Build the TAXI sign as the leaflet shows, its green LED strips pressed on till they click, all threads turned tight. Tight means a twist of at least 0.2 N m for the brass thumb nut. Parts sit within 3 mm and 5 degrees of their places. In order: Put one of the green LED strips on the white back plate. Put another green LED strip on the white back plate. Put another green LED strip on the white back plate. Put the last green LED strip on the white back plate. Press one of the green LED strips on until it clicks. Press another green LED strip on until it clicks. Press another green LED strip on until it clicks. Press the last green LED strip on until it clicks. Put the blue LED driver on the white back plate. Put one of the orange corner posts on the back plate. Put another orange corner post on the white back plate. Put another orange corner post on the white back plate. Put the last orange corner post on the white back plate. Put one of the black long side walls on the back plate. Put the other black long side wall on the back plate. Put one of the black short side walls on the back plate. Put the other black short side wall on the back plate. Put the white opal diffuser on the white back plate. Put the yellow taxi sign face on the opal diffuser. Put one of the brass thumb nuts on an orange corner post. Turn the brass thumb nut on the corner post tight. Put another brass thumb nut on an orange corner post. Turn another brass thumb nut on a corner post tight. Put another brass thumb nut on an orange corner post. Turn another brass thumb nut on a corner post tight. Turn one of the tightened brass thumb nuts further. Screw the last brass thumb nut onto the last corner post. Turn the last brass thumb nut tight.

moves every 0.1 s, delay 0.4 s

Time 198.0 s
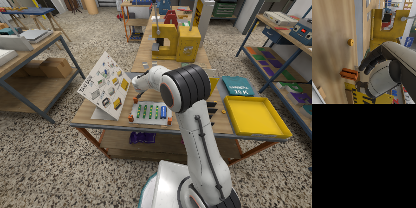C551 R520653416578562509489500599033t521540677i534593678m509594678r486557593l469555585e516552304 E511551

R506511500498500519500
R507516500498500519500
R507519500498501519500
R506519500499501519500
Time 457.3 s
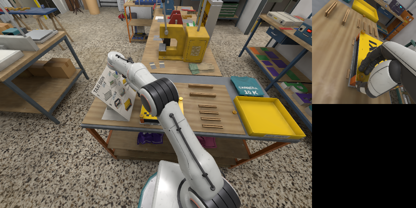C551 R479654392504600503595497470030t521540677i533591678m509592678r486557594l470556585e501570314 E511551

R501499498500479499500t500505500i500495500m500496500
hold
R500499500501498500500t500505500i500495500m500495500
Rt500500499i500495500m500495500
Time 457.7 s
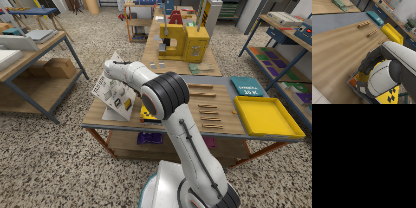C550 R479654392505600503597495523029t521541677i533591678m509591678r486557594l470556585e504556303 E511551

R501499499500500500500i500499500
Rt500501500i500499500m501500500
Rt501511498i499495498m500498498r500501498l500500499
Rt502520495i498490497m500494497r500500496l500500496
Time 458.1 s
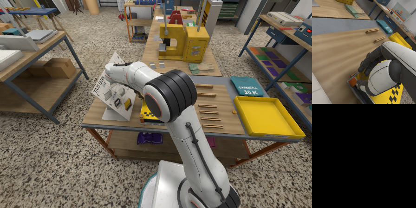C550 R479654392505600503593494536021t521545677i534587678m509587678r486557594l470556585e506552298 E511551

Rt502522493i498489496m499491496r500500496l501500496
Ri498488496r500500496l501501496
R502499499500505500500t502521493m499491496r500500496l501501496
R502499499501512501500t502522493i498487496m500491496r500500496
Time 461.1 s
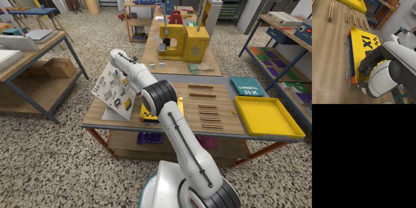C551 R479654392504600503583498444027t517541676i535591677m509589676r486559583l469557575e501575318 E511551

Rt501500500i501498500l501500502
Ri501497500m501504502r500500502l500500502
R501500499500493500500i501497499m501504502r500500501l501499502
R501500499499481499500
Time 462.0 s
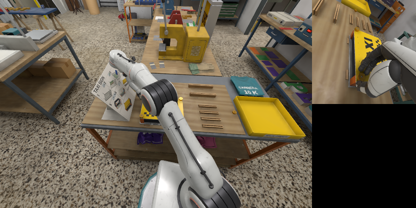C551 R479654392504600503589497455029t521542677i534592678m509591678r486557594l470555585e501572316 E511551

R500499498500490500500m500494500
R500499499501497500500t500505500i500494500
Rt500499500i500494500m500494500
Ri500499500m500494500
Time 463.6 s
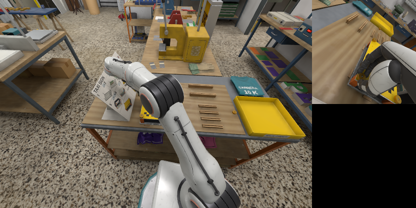C551 R479654392505600504599496489013t517548676i535582678m508582677r486557587l470557578e502563308 E511551

R500500499500508501500t518532488r500501497l500501497
hold
Rt519531489i495482493r500502498
hold
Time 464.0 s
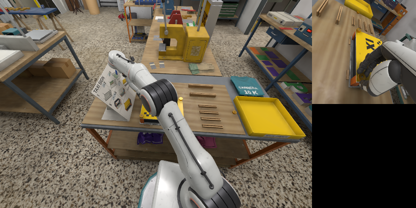C551 R479654392505600504587498450012t512548675i535580678m509583677r486558583l470558575e501573316 E511551

Rt510516496i497490497m500493497r500501500
Rt499500500i500499500m500500501r500499501
Rt499500500i500501500m500501500
Rt500499500i500502500m500501500
Rt501499499i500502499m500502499
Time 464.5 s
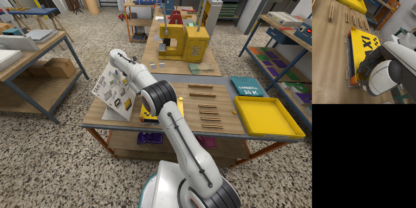C550 R478654392505600503583498444012t513549675i535582678m509581677r486560579l469559572e501576318 E511551

R501500499t501498500i500503500m500502500
Rt505493500i500509499m500508500r500499505l501497503
Rt507493501i498510500m500510501l501497508
Rt506497501i498508500m500510501l500498506
Rt504500501i499501500m500507501r500499507l500499503
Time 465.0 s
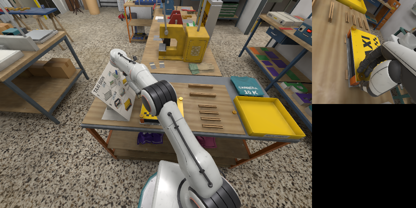C550 R478654392505600503583498444016t512546675i536584678m509583677r486559580l469559572e501576318 E511551

Ri500498500l500500502
Rt502501500m501503501r499500506l501500502
Rr499500503l501500502
Rm501501502r500500502l501500502
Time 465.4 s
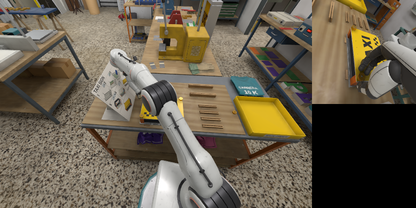C551 R478654392504600503583498444032t518540676i534594678m509591677r486558585l469556578e501576318 E511551

Rm500501502l500500503
R503493499m500501502r500500501
R505481499500501500500m500501501l500500502
R514472498500503500500m500498499
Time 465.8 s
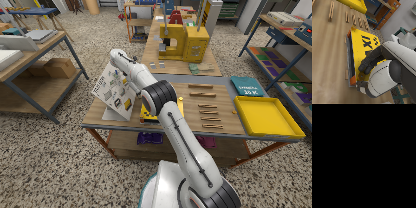C551 R478654392504600503583498444031t521541676i534592678m509594677r486557593l470556581e501576318 E511551

R529472497500506500500m500497499
R542480496499509500500
R549490496498510500500
R552498496498510500500
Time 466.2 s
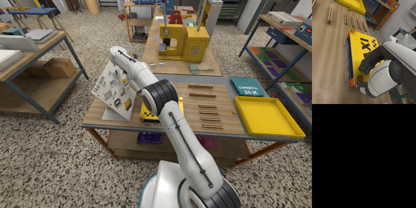C551 R480649392504600503582498443031t521541676i534592678m509595679r486557594l469556584e502574318 E511551

R552501495498511500500
R552501495498511500500
R552500496497511499500
R551501496497510499500
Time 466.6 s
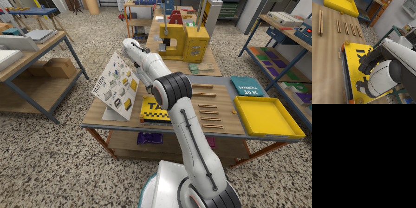C551 R498642391504600501574498433030t521541676i534592678m509592678r486557594l469556584e511566316 E511551

R550502496498510499500
R545502495499509499500
R535503496499507500500
R523507497499505500500
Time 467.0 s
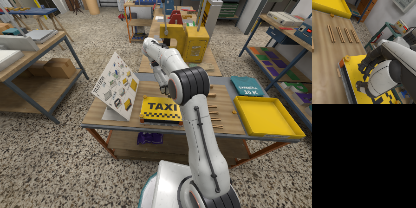C551 R520642389504600497562495422030t521541676i534592678m509592678r486557594l469556584e522561316 E511551

R516512498499503499500
R509514499
R504514499
R501513498
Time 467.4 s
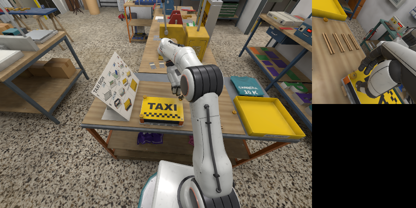C551 R537644388503600495552494415030t521541676i534592678m509592678r486557594l469556584e531559317 E511551

R500512498
R500508499
hold
hold
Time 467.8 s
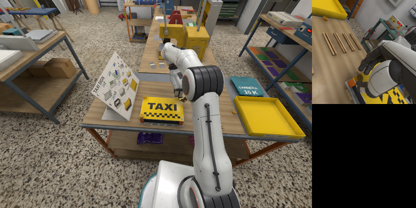C551 R541651388504600494550493414030t521541676i534592678m509592678r486557594l469556584e533561319 E511551

hold
Rt500504500i500496500m500495500
hold
Rt500504500i500495500m500494500
Rt500504500i500495500m500494500
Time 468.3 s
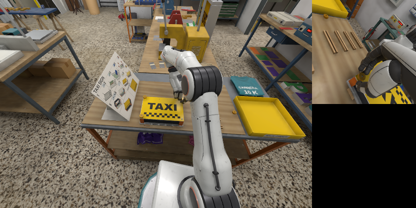C551 R540654388504600494551493414030t521541676i534592678m509592678r486557594l469556584e532561320 E511551

Rt500499500i500495500m500494500
Ri499495500m500500499
Rt501512497i498496498m499494497r500500498l501500499
R500500500500502500500t502525492i498490496m499488494r500500496l501501496
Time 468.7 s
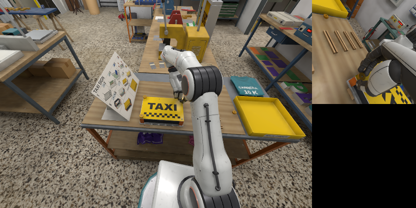C551 R540654388504600494551493414020t521545677i534587678m509586678r486557594l469556584e532561320 E511551

R500499499501509500500t503534488i497485494m499483493r500500496
R500499499501517499500t502525491i498487495m499487494r500500496l501501496
R501499499501524499500t503521493i498490496m499488495r500500496l501501497
R500499499501529499500r500501496l501501497
R500499498502531499500t506523493i498490497m499486494r500501496l500501497
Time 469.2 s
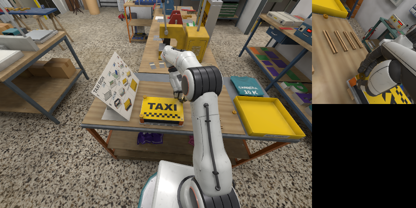C551 R540654388504600494550493413016t521547676i534585678m509584678r486557592l470556583e532562320 E511551

R501499498502531499500t508524492i497489496r500501496l500500497
R500499499502527500500t510527491i497487496m499486494r500501496l500501497
R502499499501521500500t511530489i497485494m500487494r500501496l500501497
R503499499501512500500t512530489i496483494m500491496r499501497
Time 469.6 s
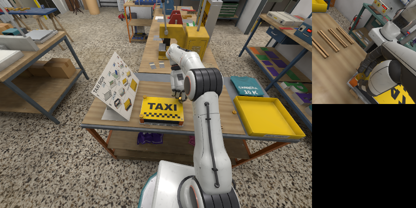C551 R540654388504600494518493402015t517548676i534584677m509584678r486557587l470558578e536566324 E511551

Rr499502498l500501498
Rt514530489m499490495
hold
R502499498t511523492i497486495m500492496
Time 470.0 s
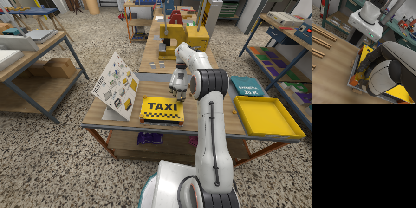C551 R540654388504600494477495403012t515549675i535584678m508579676r486558582l470559574e542567324 E511551

Rt504508498i499495499m500497499
Rt500499500i500501500m500501500r500499500
Rt500499500i500502500m500501500
Rt501499500i500502500m500502500
Rt501499500i500502500m500502500
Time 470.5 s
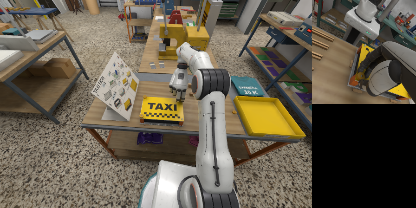C551 R540654388504600495474496403013t515548675i534585678m508580676r486560580l469560572e542566324 E511551

Rt502495500i500505500m500508500r500500502l500499502
Rt505494501m501510501r500499506l501497504
Rt505496501i499502500m501509501r500499505l501497508
Rt504499501m501503501r500499509l501499504
Rl500500502
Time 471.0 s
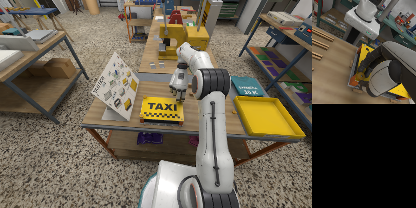C551 R540654388504600495474496403018t514546676i534588678m508582677r486559580l469560572e542566324 E511551

Rm500500501r500500506l500500502
Rr500500503
Rr500500502l500500502
Rm500501500l500500502
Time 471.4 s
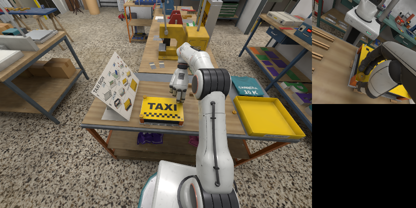C551 R540654388504600495474496403030t520540677i534591678m509592677r486558587l469557579e542566324 E511551

R501500499500498500500t501500500r500500501l501500502
R501500499500490501500l501500502
R501499499499480501500
R500499499499471501500l500499501
R500500499499465501500l500499501
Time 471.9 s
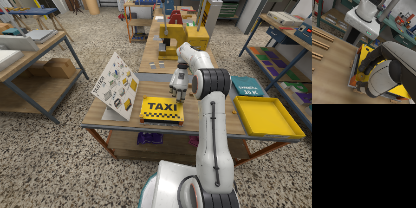C551 R540654388504600495474496403029t520541677i533591678m509591678r486557593l469557581e542566324 E511551

R500499498499468501500
R500499499499475500500t500504500i500497500m500498500
R501499499499485500500t500506500i500495500m500495500
Rt500506500i500495500
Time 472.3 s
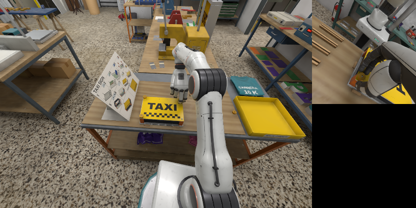C551 R540654388503600495502495400030t521541677i533591678m509592678r486557594l470556583e539566324 E511551

Rt500505500i500495500m500495500
Rt500500499i500495500m500495500
Ri500499500m500495500
Rt501509498i499496499m500498499
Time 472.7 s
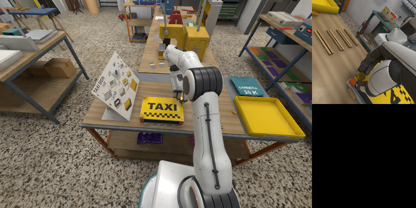C551 R540654388503600494539494408024t521544677i533588678m509590678r486557594l469556584e534563321 E511551

Rt502522494i498491496m499494496r500500496l501500498
R500499499500501500500t503532490i498485495m499488494l501501496
R500499499501507499500r500500496
R501499498501515499500t504532488i497484494m500487494r500500496l501501496
R501499498501521499500t504533487i496483493m500486493r500500496l501501497
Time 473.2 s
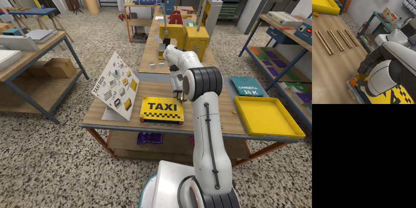C551 R540654388503600494539493408018t521545677i534585679m509584678r486557594l469556584e534563321 E511551

R501499498501525499500t505533487r500501496l501501497
R501499498501526499500t508533488r500501496l500501497
R500499498501526500500
R500499498501523500500t513532487m498484493r499501496l500501497
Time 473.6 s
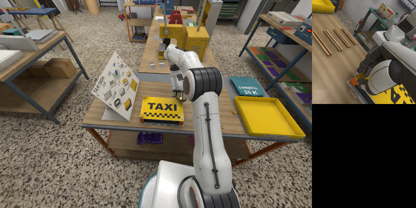C551 R540654388504600495529494405014t520548677i535584678m509584677r486557589l470557580e535564322 E511551

R499499498501519500500
R499499498501511500500t516533487m499484493r499501497l500501498
Rt516533488m500487495r500502498l500501498
hold
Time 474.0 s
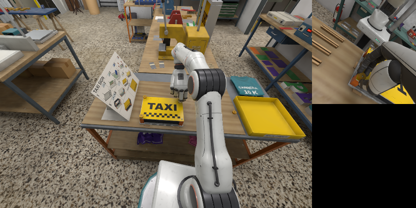C551 R541654388504600495492495400014t514549676i535582677m510586677r486558584l470558576e540567324 E511551

Rt516533487i495482493m500489495r500502499
Rt512525491i496487495m500492496
Rt504509498i499495499m500497499r500499500
Rt499500500i501500500m500501500
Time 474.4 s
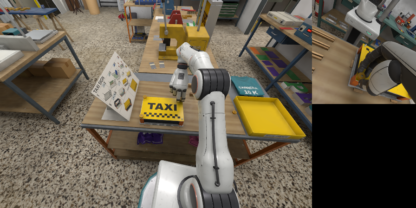C551 R540654388504600495475496403012t515549676i535584678m508582676r486559580l469559573e542566324 E511551

Rt500499500i500501500m500501500
Rt501499500i500502500m500502500
Rt501499500i500502500m500502500
Rt502495500i500506500m500506500r500500502l500499502
R501499499t505494500i499507500m500509501r500499503l500499504
Rt505496500i499505500m500507501r500498508l500498504
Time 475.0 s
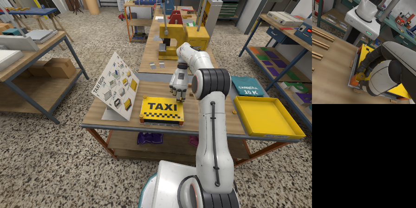C551 R540654388504600495475496403017t514546676i535585678m508583677r486559580l469560572e542566324 E511551

Rt504499500i499501500m500502501r500499505l501497507
Rr500499503l501499505
Rr500500503l500501504
Rm501500500l501500502
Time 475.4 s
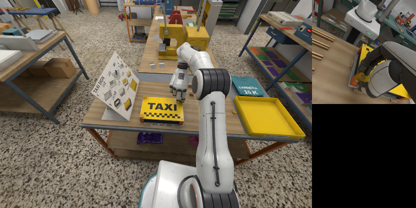C551 R540654388504600495474496403029t518541676i534592678m508591677r486559583l469559575e542566324 E511551

Rr500500503l500500502
Rt501500500r500500503l500499502
Rr500500503l500499502
Rr500500503
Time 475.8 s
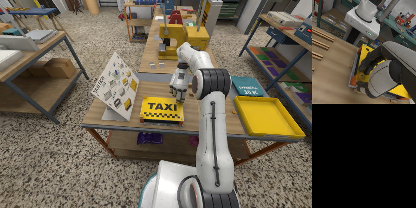C551 R540654388504600495474496403030t520541676i534592678m509592678r486557589l469557581e542566324 E511551

Rl501499501
R500500498
hold
Rm499500501
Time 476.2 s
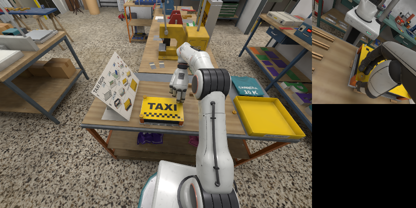C551 R540654388504600495474496403030t521541676i534592678m509592678r486557593l469556584e542566324 E511551

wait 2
R502488499500496500500m500501501
R504476499500491500500m500502501
R508473498500487500500m500501500
R513478496500484499500t500498500i500502500m500503499
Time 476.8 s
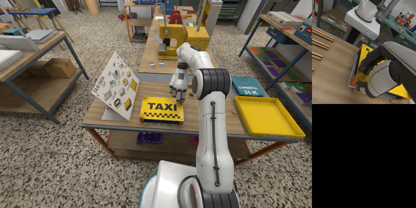C551 R540654388504600495474496403029t521541676i534592678m509591678r486557594l470555584e542566324 E511551

R517485496500482499500
R519491495499482499500
R520497495499482499500
R520499495500481499500
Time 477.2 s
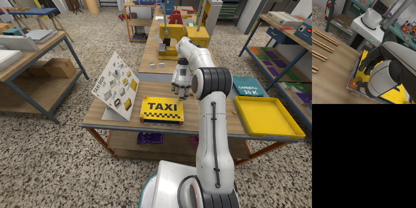C551 R543645388504600496489496401030t521541676i534592678m509592678r486557594l470555584e541564322 E511551

R520499495500482499500
R520499495499482499500
R520500495499482499500
R520500495500482499500
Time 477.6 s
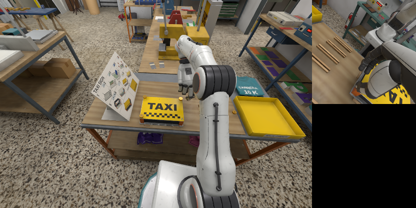C551 R551642386505600497517496402034t521539676i534594678m509595678r486557594l470555584e541560319 E511551

R520499495500482499500
R520499495500482499500
R519500495500482499500
R519500495500482499500
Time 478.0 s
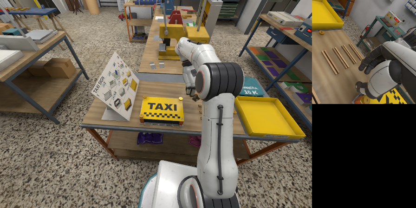C551 R559642385506600498543495410034t521539676i534594678m509595678r486557594l470555584e540555314 E511551

R520499495500482499500
R520499495500483499500
R520499495500482499500
R521500495501482499500
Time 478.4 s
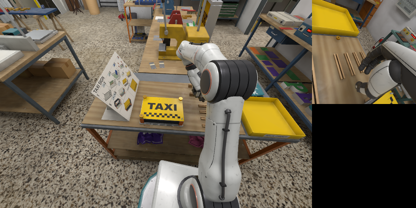C551 R568643383507600499566495425034t521539676i534594678m509595678r486557594l470555584e541549307 E511551

R521500494501483499500
R521499494500482499500
R520499495500482499500
R521499495500483499500
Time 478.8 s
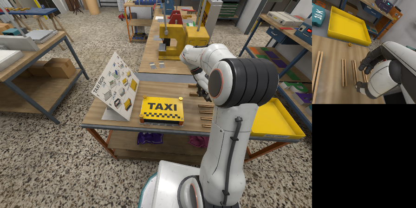C550 R577643382507600501584495447034t521539676i534594678m509595678r486557594l470555584e542543299 E511551

R522500495501482499500
R521500495501482499500
R521499494500483499500
R521499495500482499500
